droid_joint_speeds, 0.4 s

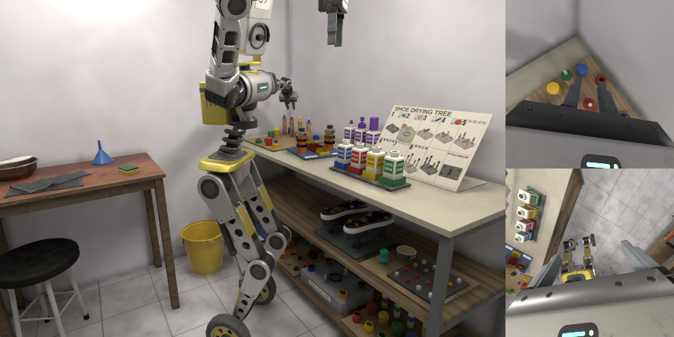R joints 158 28 -134 74 -37 106 -150, 407 -225 1295, 0 0 -100, 0 -100 0, 110. L joints 103 127 -91 60 -118 58 27, -19 877 982, -1 63 -77, 100 1 0, 30. Torso joints 411. Base. Camera 542 -1181 1231, -36 88 -30, 93 37 -4

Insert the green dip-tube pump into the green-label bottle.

[0.00, 0.00, 0.00, 0.00, 0.00, 0.00, 0.00, 0.00, 0.09, -0.19, -0.01, -0.78, 0.21, -0.24, -0.51, 0.73, 0.000, 0.000, 0.000, 0.000]
